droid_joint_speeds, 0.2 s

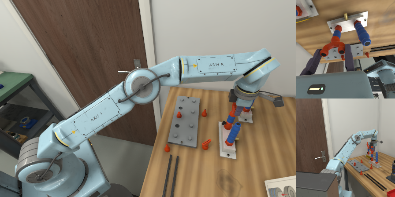R joints 11 63 -40 38 -113 -104 49, 702 -264 176, 0 -1 -100, -78 -63 1, 62. Torso joints 586. Camera 263 -406 633, 35 64 -69, 81 -57 -12

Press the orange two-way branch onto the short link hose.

[-0.02, -0.01, -0.02, 0.07, -0.01, 0.06, -0.05, 0.27, -0.001]
